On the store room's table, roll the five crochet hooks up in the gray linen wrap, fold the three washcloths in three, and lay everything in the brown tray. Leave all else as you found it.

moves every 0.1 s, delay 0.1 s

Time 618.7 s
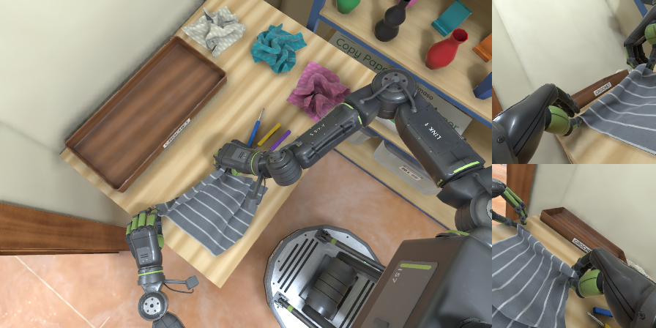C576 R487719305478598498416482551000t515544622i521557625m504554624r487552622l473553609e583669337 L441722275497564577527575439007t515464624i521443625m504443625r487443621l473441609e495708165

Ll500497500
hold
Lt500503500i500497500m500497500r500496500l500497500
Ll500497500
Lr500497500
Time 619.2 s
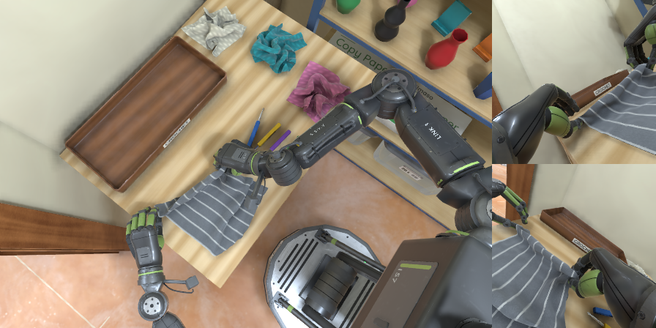C576 R487719305478598498416482551000t515544622i521557625m504554624r487552622l473553609e583669337 L441722275497564577527575439015t515468624i521438625m504439625r487438621l472436609e495708165

hold
L500499499
R501499501499498501500 L497498494
R501499501499496501500 L494497489
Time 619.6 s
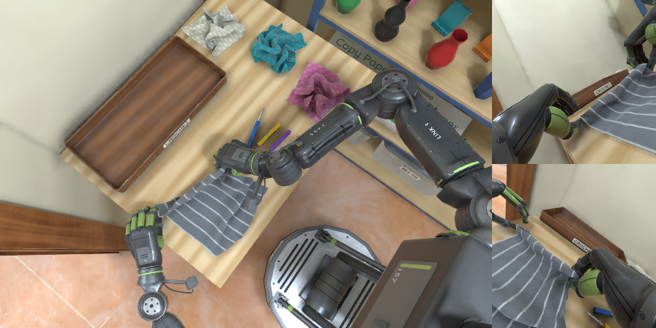C576 R487719305478597497416482551000t515544622i521557625m504554624r487552622l473553609e583669337 L441722274497564577527575439018t515469624i521437625m504437625r487436621l472434609e495708164

R501499501499495500500 L493495485
R501498500499495501500 L495493484499500500500t500499500r500501500
R501498501499494501500 L501487486498501499500t501495499i500502500m500501500
R501499501499493501500 L509483489497503499500t501500500i500499500m501500500r500502500l500502500e490483480
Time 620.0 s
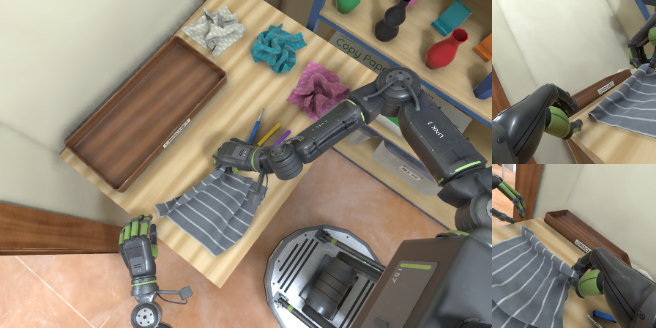C576 R487719305477597494413482545000t515544622i521557625m504554624r487552622l473553609e585669338 L438720268497564576527574439017t515469624i521437625m504437625r487436621l472434609e494707161

R501500502499493501500 L515479491495505499500t500496499i500502499m500501499
R501500501498493501500 L518478492493506498500t500502501i501500500m501500500r500502500l500503500
R501499502498492501500e505493503 L522478492492506498500t500497500i500502500m500501500
R501499502498491501500 L525481492491507499500t500499501i500502501m500503501r500503500l500503500
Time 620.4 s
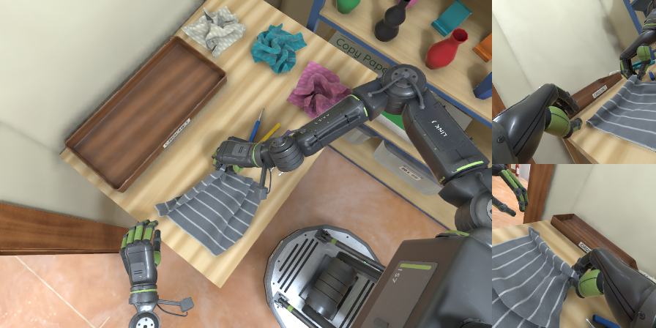C576 R487719306477597490408482536000t515544622i521557625m504554624r487552622l473553609e588668339 L445712265504570571524568431014t515467624i521438625m504438625r487438621l472437609e489697152

R501498502498491501500 L529487494491509500500i500504500l500502500
R501499502498491501500 L532493497492510501500t500498500i500501500m500501500r500503500l500502500
R501499502499491501500 L535497502493510502500t500499500i500501500m500502500r500501500
R501500501499491501500 L536499506493510503500t500497500i500501500r500502500l500502500
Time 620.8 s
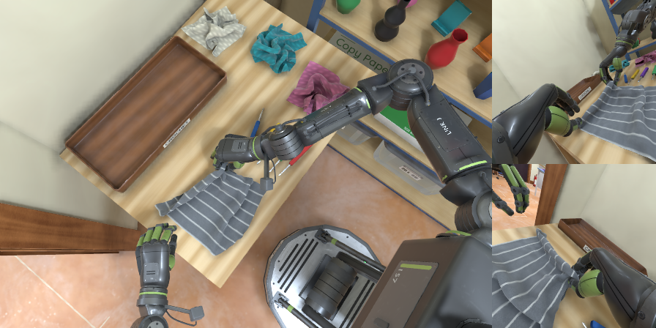C576 R487719306478596484404482522000t515544622i521557625m504554624r487552622l473553609e590665340 L459708262512580559512558420009t515465624i521440625m504441625r487442621l472440609e485686145

R501500501498490501500 L536501510494509503500t499500500i500501500m500501500r500501500
R500499502498490501500 L535501513494509503500t500498500i500501500m500501500r500502500l500502500
R500498503498490501500 L535501515495508503500t500494498i500503499m500502499e491494513
R501499502498490501500 L534501515495507503500t500496500i500504500m500505500r500505500l500505500e492496515
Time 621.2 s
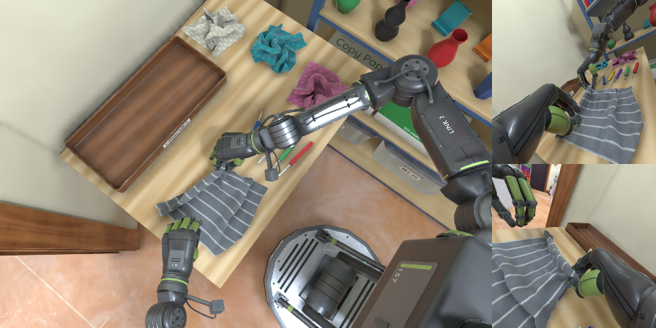C576 R487720307480596479402481510000t515544622i521557625m504554624r487552622l473553609e591662341 L473709267515585551500552414007t515463624i521441625m504442625r487443621l472441609e483684148

R501499501498491501500 L533502516496507502500t500497500i500504500m500505500r500505500l500505500e493500518
R500499501498491502500 L533503517496506502500t500499501i500503500m500504500r500505500e494503520
R500500502498491502500 L531503518497505502500t500497500i500504500m500504500e495504521
R501500502499491501500 L530503518498503501500t499500500i500501500m500501500
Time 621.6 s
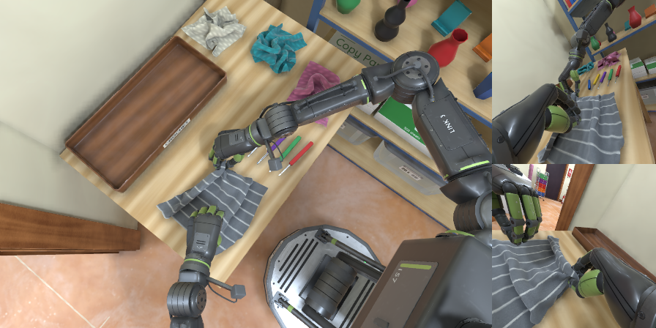C576 R487720307481594473402479497000t515544622i521557625m504554624r487552622l473553609e590659341 L487711273517588544491546412000t515459624i521446625m504447625r487448622l472446609e480683155

R501500501499491500500 L528505518499502501500t500495498i500503499m500502499
R500499500499491501500 L527506518t501490497i500506498m500503499
R500499500498492501500e497512497 L524508517t502486495i499508497m500504498
R500499500498492501500 L522511515499500500500t501492497i499505498m500502499
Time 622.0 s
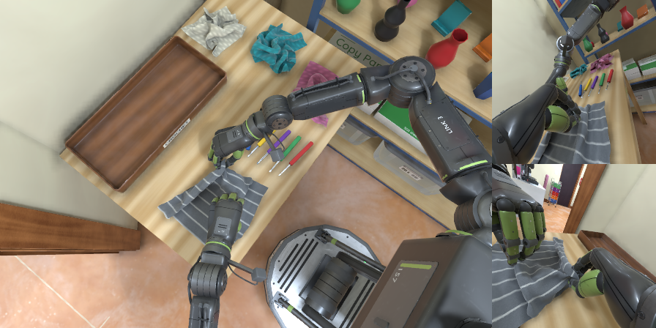C576 R487720308484594469404478485000t515544622i521557625m504554624r487552622l473553609e590663341 L498714281517589542487545411000t515457624i521447625m504449625r487449622l472447609e479687163

R500499501499492501500 L519512514t500498499i499502499m500501500
R501500501499493501500 L516513513500500500500
R501499500499494501500 L514512512t501498500i500502500
R501498499499495501500 L513511510t501498499
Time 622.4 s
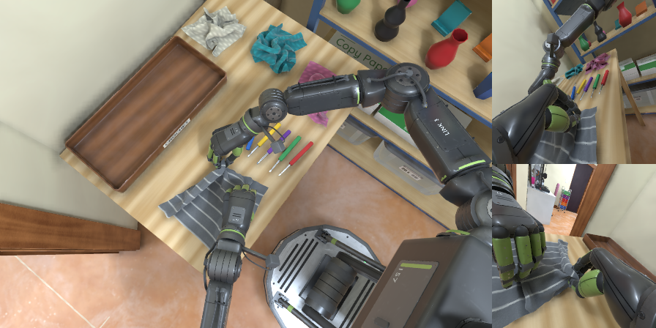C576 R487720308486593465406476474000t515544622i521557625m504554624r487552622l473553609e589669339 L506720288517589542488544411000t515457624i521447625m504450625r487449622l472447609e482693172

R500499500499496501500 L510509509t501497499
R500499500500496500500 L508507507i500503499
R500499500500498500500 L505503503t501496499r500504500l500504500
R501499499 Lt501491497i500506498m500502499
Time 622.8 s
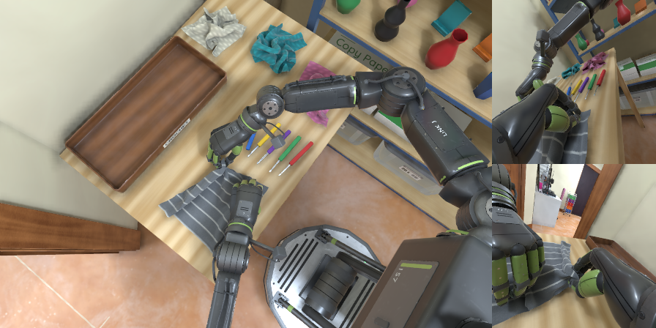C576 R486720308488592463408476469000t515544622i521557625m504554624r487552622l473553609e588670338 L509723291517589542488544411000t515458624i521447626m504450625r487449622l472447609e484696175

L500499499t502486495i499508497m500503498
Ll501502500
hold
Lm501503499
Lt501494498i500505498m501501499r500496500l500496500
Lt501499499i500502499m501500500
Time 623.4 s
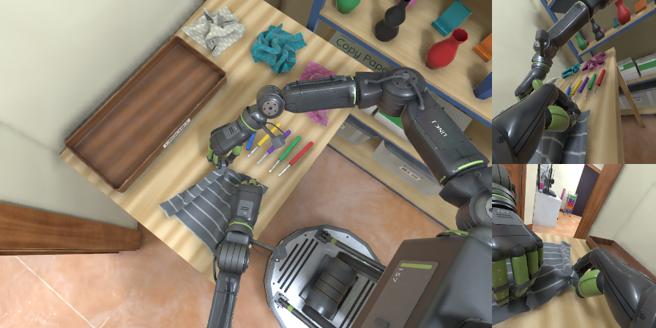C576 R487720308488592463408476469000t515544622i521557625m504554624r487552622l473553609e588670338 L509724291517589542488544411000t514455623i521447626m504450625r487453622l473451609e484697175

hold
Li500502499m500501500
Lt500498499
hold
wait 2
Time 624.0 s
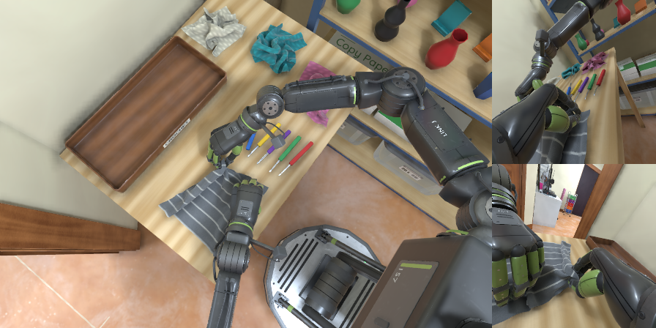C576 R487720308488592463408476469000t515544622i521557625m504554624r487552622l473553609e588670338 L509723291517589542488544411000t515457624i522447625m504450625r487449622l472447609e484697175

hold
hold
hold
hold
hold
hold
hold
hold
hold
hold
Lt501497500i500503499
hold
hold
hold
Li499503499
hold
hold
hold
hold
Lt500497499
Li500502500
hold
Li500503499
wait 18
L501500499
L501501499
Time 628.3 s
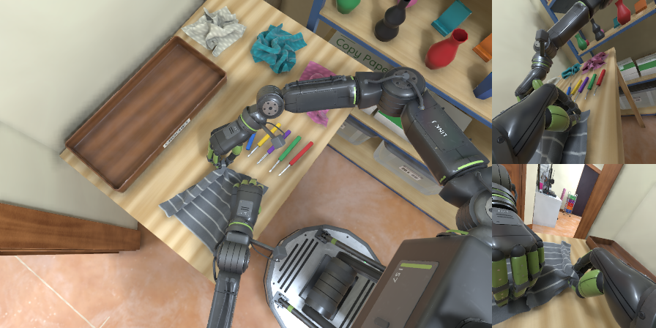C576 R487720308488592463408476469000t515544622i521557625m504554624r487552622l473553609e588670338 L509723291517589542488544411000t515457624i521447626m504450625r487449622l472447609e484697175

L501503498
L501503498
L501504498t501495498i500504498m500502499r500504500l500504500
L502504498t501489496i499507497m500503498
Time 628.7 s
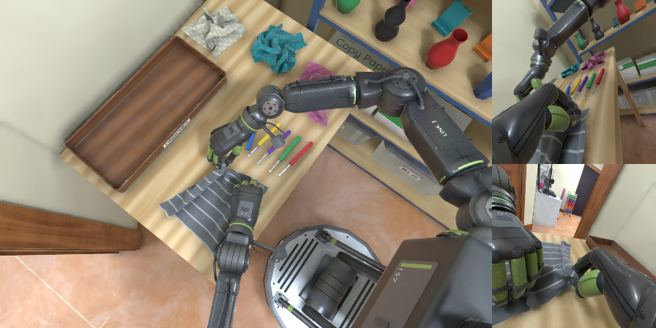C576 R487720308488592463408476469000t515544622i521557625m504554624r487552622l473553609e588670338 L509725291517589542488544411000t515457624i521447626m504450625r487449622l472447609e484697175

L502503497t502487495i499508497m500504498
L501502498
hold
hold
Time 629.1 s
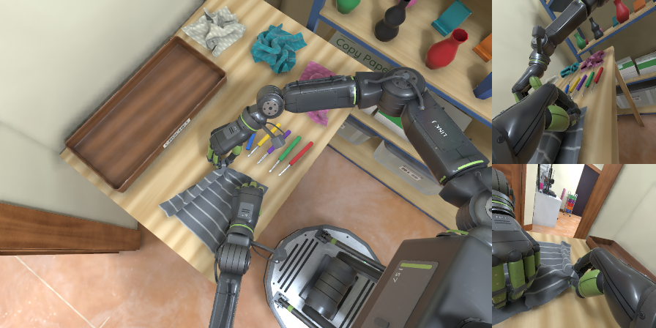C576 R487720308488592463408476469000t515544622i521557625m504554624r487552622l473553609e588670338 L510726290517589542488544411000t515455623i521447626m504450625r487453622l472451609e485698174

L501499499
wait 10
R499499501500502501500 L501499498
R497499503501505501500
R496500505501507501500
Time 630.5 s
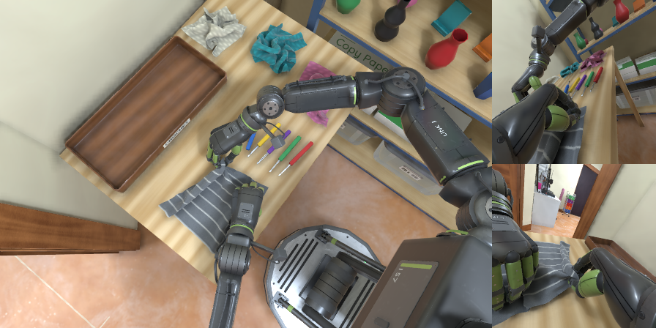C576 R486720309486592464408475471000t515544622i521557625m504554624r487552622l473553609e588670338 L510727290517589542488544411000t515455623i521447626m504450625r487453622l472451609e485698174

R494499505501509502500
R493499506501511503500
R492499507502512503500e501489503
R491500508502512503500e496487502
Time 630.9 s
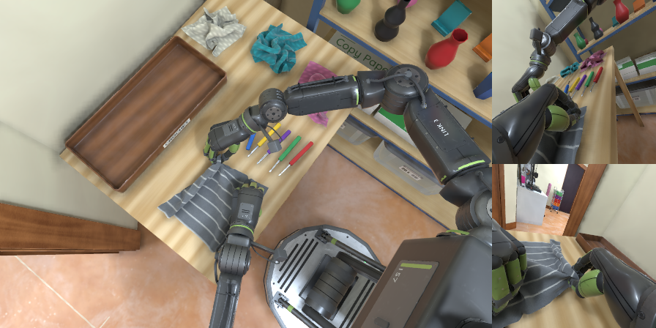C576 R483720312479592468405473484000t515544622i521557625m504554624r487552622l473553609e589669339 L510727290517589542488544411000t515455623i521447626m504450625r487453622l472451609e485698174

R491500508501512503500e494484501
R492500507501512503500e494480501 L500499500
R493500507502512503500e491482500
R493500505501511503500e494494499
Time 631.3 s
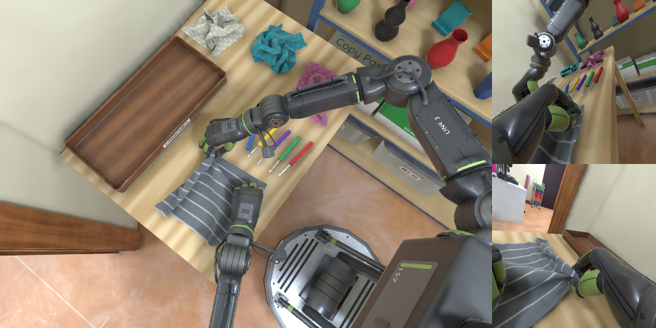C576 R478721317469592476405468503000t515544622i521557625m504554624r487552622l473553609e587660340 L510727290517589542488544411000t515455623i521447626m504450625r487453622l472451609e485698174

R493498504500510503500
R493500505501510503500
R494500507502510503500
R494500507501509502500
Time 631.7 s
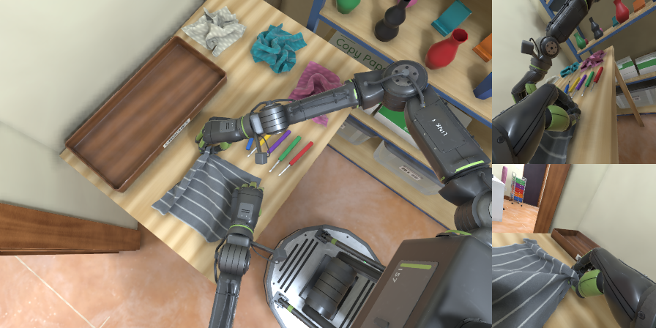C576 R475721319463591481407465514000t515544622i521557625m504554624r487552622l473553609e588665339 L510727290517589542488544411000t515455623i521447626m504450625r487453622l472451609e485698174

R495499505501508502500
R497499503501506502500
R499499501
hold
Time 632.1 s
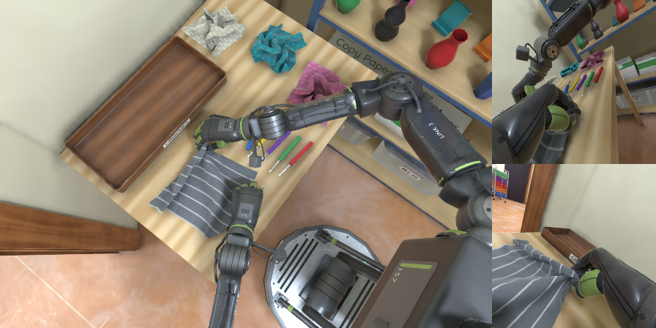C576 R473721321459590486410462523000t515544622i521557625m504554624r487552622l473553609e589674338 L510727290517589542488544411000t515455623i521447626m504450625r487453622l472451609e485698174

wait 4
R501499498
hold
hold
hold
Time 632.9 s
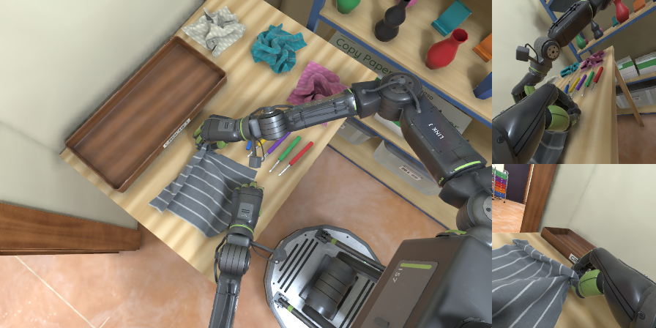C576 R473721321458590486410462523000t515544622i521557625m504554624r487552622l473553609e589674337 L510727290517589542488544411000t515455623i521447626m504450625r487453622l472451609e485698174

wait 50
L501496498
R501500499 L501493498
R502502499 L501490498
R502503499 L501489497
R502503499 L501488497
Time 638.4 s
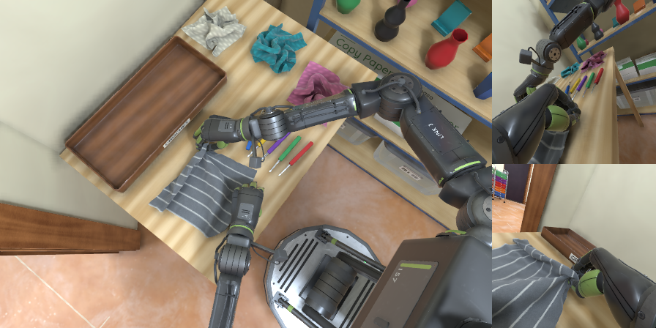C576 R473722321458590486410462523000t515544622i521557625m504554624r487552622l473553609e589675337 L510724290517589542488544411000t515455623i521447626m504450625r487453622l472451609e484697173

R502502499 L501489497r500498500l500499500
R502502499 L501490497t501497499i500504499m500501500r500496500l500496500
L501492497t500500499i500502499m500501500
R501500500t501504499i500494498m501500500r500501500l500502500 L501495498m500501500
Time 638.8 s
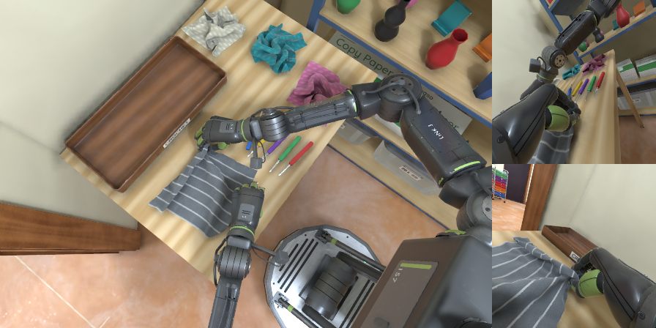C576 R474724321458590486410462523000t515544622i521557625m504554624r487552622l473553609e589676337 L510720289517589542488544411000t515455623i522446626m504450625r487451621l472449609e483696173

Rt500495501i500500499m500504501r500506500l500506500 Lt500499499
Rt500490502i500503500m500506501r500508500l500507500
Rt500489502i500504500r500508500l500506500
Rl500505500
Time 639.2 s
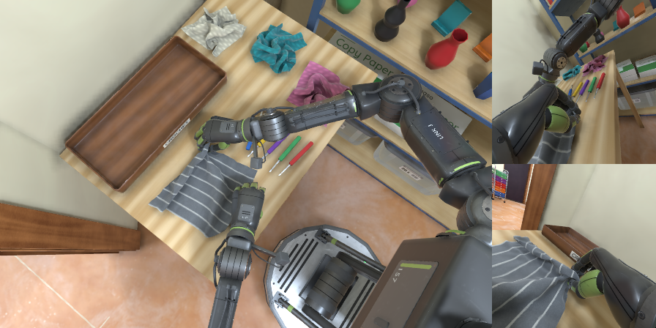C576 R474724321458590486410462523002t515540623i521557624m504558625r487556622l473558609e589676337 L510719288517589542488544411000t515457623i522447625m504451625r487449622l472447609e483696173

Rt500494500i500504500m500504500r500505500l500506500
Rt500497500
hold
Lt500497500
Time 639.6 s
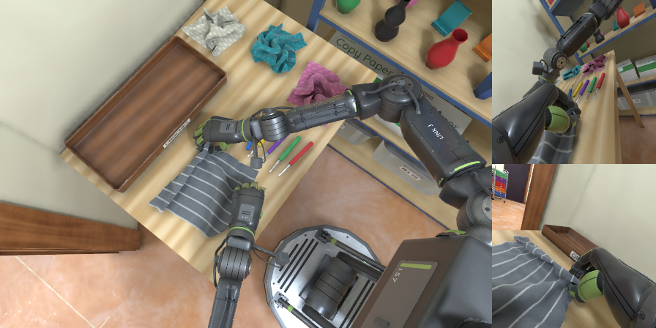C576 R474724321458590486410462523017t515531624i521563625m504563625r487564622l473566609e589676337 L510719288517589542488544411000t515457623i522447625m504451625r487449622l472447609e483696173

Rt500497500i500503500m500503500r500503500l500503500
Li499503499
Lt501497499
hold
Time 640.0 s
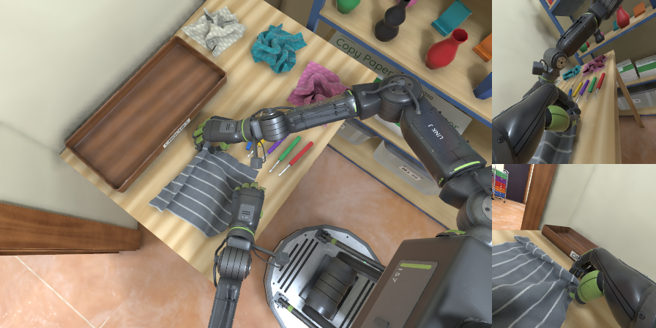C576 R474724321458590486410462523023t515528624i521566625m504566625r487566622l473568609e589676337 L510719288517589542488544411000t515457624i521447625m504450625r487449622l472447609e483696173

L500498499
R503498502500499500500 L498495496500499500500
R505496505500498500500 L495491492499497500500i500503499
R507495509500497500500 L492489488499496500500t500500499i500501500m500499500r500499500l500499500
R509495510500495500500 L491487486499496499500t500504500i500498500m500495500r500495500l500496500
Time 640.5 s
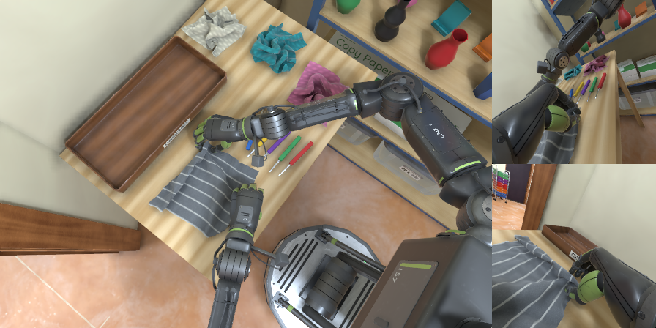C576 R475723322459590485410462522023t515528624i521566625m504566625r487567622l473569609e590674338 L509717287516589542489544411000t515457624i521447625m504450625r487449622l472447609e483695171

R510494510500493500500 L489486485499495499500t500507501i500496500m500493500r500494500l500494500
R509494509500492500500e492452506 L488485484499494499500t500507501i500495500m500492500r500493500l500494500
R506496504500492500500 L489487486498495499500l500495500
R505494506500494501500 L491490488499497499500
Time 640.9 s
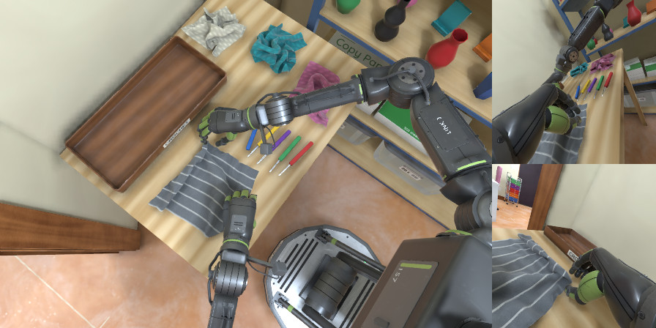C576 R478722326460590481408462513023t515528624i521566625m504566625r487567622l473569609e590661341 L504712281514590541497542409004t515462624i521443625m504444625r487443621l472442609e482692165

R505495509501496501500e477454490 L492491490499497500500
R506495509501496500500e482467490 L492491490499497500500t500502500i500499500m500499500r500499500l500498500
R507495507501493501500e488479492 L489489486499496499500
R509495507501490503500e494491496 L484487481499494498500t500503500i500498500m500497500r500497500l500498500
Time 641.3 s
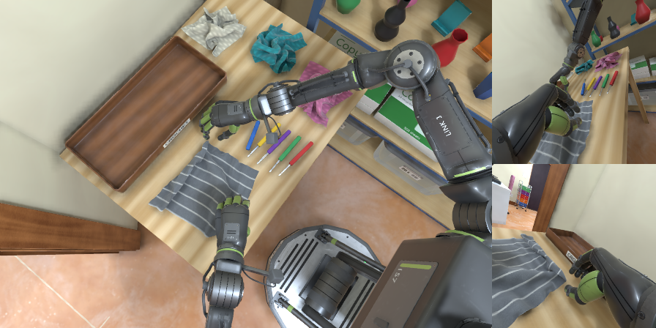C576 R480719330460589479408460506023t515528624i521566625m504566625r487567622l473569609e582642338 L500708276513591540501541409009t515465624i521441626m504441625r487441622l472439609e481689161

R509495507501489505500e498499499 L480487478499493498500i500498500m500498500
R508495507502489506500e502506502 L478489476498494498500t501503500i500497500m500497500r500497500l500497500
R507495506502489506500e503510503 L476493476498494498500
R507496506502489507500e504515504 L475496477499494498500t500503500i500497500m500497500r500498500l500497500
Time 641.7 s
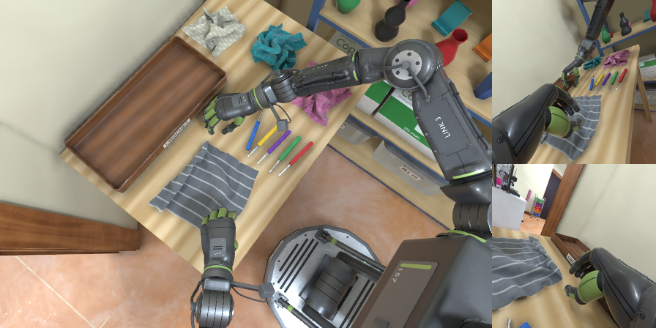C576 R483717333458587474412454491023t515528624i521566625m504566625r487567622l473569609e581641338 L491704267512591540511539408014t515468624i521439626m504439625r487438622l472436609e481683151

R506496504502490508500e505516504 L474499479499494498500r500498500
R505496504502491508500e505518504 L473499481499495497500t500502500i500498500m500498500r500498500l500498500
R504496504502491508500e504516502 L472499484500496497500
R503497503502491508500e501517502 L472499487501496498500t500502500i500498500m500498500r500498500l500498500
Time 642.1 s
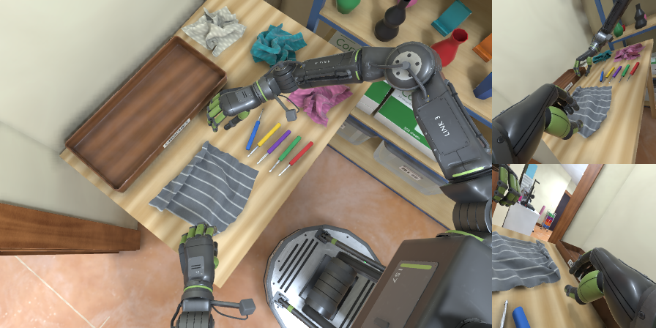C576 R485716335453583470420446476023t515528624i521566625m504566625r487567622l473569609e584647339 L480703258512591540520537409020t515471624i521436626m504436625r487436622l472433609e482677142

R502497502502492508500 L473499489501496498500
R503498501501493507500e501518500 L476500490501497498500r500498500e501498497
R502497500501494506500 L478498491501497498500t500501500i500499500e501496496
R503499501501495506500 L480499492501498498500m500499500l500499500
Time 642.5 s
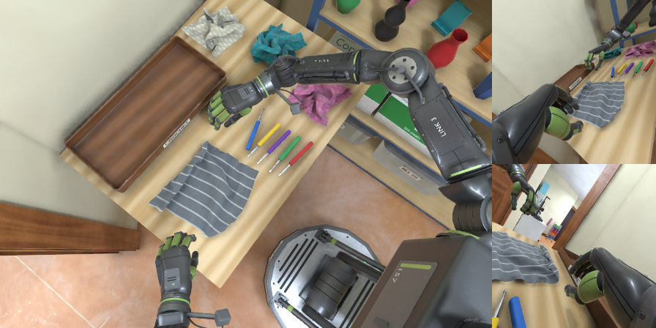C576 R485715336447578466431437465023t515528624i521566625m504566625r487567622l473569609e585655340 L467703253513590542527537411023t515472624i521434626m504434625r487433622l472432609e484674137

R502498500501495505500e497511498 L483499494501498498500
R502498500501496504500 L486500495
R501498500500497503500 L492499497
L497499498
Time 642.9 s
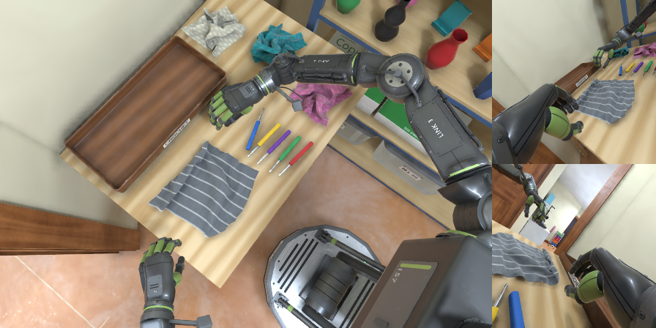C576 R486714336445575463437434460023t515528624i521566625m504566625r487567622l473569609e584658339 L460703251515589543530537412024t515473624i521434626m504433625r487433622l472431609e484674137

hold
R501499499
hold
hold
hold
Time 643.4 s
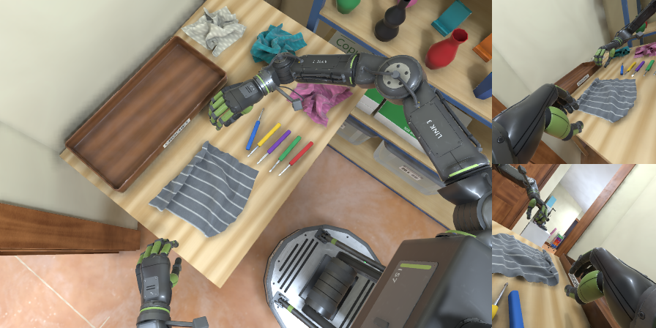C576 R486714336444574462438433459023t515528624i521566625m504566625r487567622l473569609e584658339 L459703250515589543530537412024t515473624i521434626m504433625r487433622l472431609e484674137

R501499501 L502498501
hold
hold
hold
R502498499500503498500
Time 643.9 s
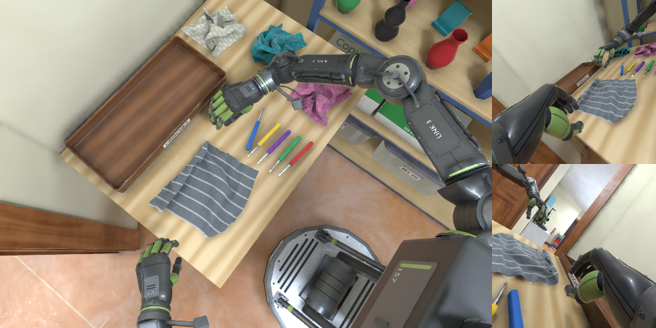C576 R486714336444574463438433459023t515528624i521566625m504566625r487567622l473569609e584658339 L459703251514589543530537412025t515473624i521434626m504433625r487433622l472431609e484674137

R503496499500506496500
R505494500499508495500e516494507
R506494500499509494500
R507495500499510493500
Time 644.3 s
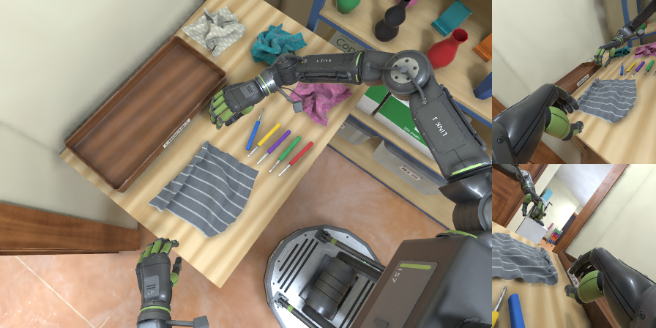C576 R486713336445577466432436464023t515528624i521566625m504566625r487567622l473569609e588656341 L459703251515589543530537412025t515473624i521434626m504433625r487433622l472431609e484674137

R507495499499511492500
R508496499499512491500
R509496499500513491500
R510496499500514490500
